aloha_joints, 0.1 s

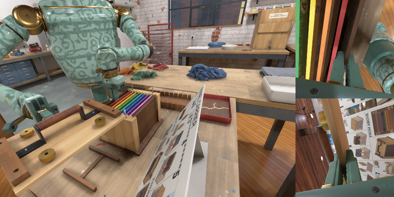R joints 20 57 -53 101 -71 -33 53, 530 -284 230, 96 29 0, 0 0 -100, 8. L joints 55 3 -74 86 95 -123 52, 387 -36 155, 0 1 -100, -91 -43 0, 5. Torso joints 517. Base. Camera 962 -253 457, -73 51 -46, 60 80 -7
[0.957, 0.059, -1.285, 1.500, 1.651, -2.148, 0.908, 0.05, 0.357, 0.993, -0.928, 1.758, -1.231, -0.581, 0.917, 0.07, 0.517, 0.000, 0.000, 0.000]

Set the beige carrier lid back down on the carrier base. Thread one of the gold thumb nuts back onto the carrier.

[0.945, 0.059, -1.285, 1.494, 1.635, -2.132, 0.896, 0.00, 0.353, 0.990, -0.924, 1.756, -1.256, -0.595, 0.942, 0.00, 0.517, 0.000, 0.000, 0.000]
